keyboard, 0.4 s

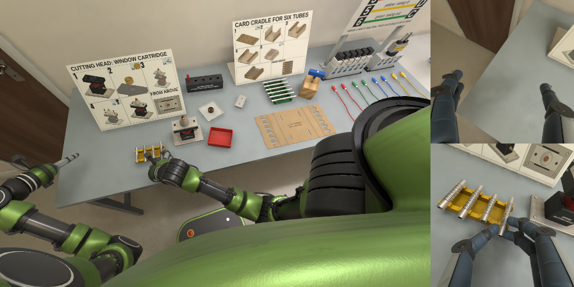R -233 720 299, -23 66 72, 80 -30 53, 7, tips 0 -13 147, 12 16 146, -12 6 143. L -594 633 221, -40 77 50, 77 -2 64, 126, tips 0 75 145, 12 -74 147, -12 -74 147. Base. Camera 755, 0 89 45, 100 0 0

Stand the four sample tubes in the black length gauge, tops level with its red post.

R> r13 x7
